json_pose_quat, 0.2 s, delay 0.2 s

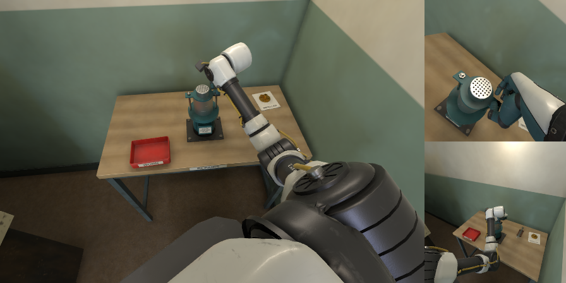R 548 -415 221, 3 10 -99, 94 -34 0, 7, tips 17 31 106, 18 63 108, 6 43 74, -10 40 66, -22 39 60. Base. Head -36 54. Camera 55 -46 732, 47 -35 -81, -59 -81 0
{"arm": {"position": [0.548, -0.415, 0.221], "rotation": [0.030, -0.818, -0.572, -0.042], "gripper": 0.007, "thumb": [0.017, 0.031, 0.106], "index": [0.018, 0.063, 0.108], "middle": [0.006, 0.043, 0.074], "ring": [-0.010, 0.040, 0.066], "little": [-0.022, 0.039, 0.060]}, "base": [0.000, 0.000, 0.000], "head": [-0.630, 0.934]}

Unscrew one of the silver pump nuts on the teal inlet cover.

{"arm": {"position": [0.528, -0.451, 0.221], "rotation": [0.029, -0.819, -0.572, -0.043], "thumb": [0.017, 0.031, 0.107], "little": [-0.021, 0.039, 0.060]}}
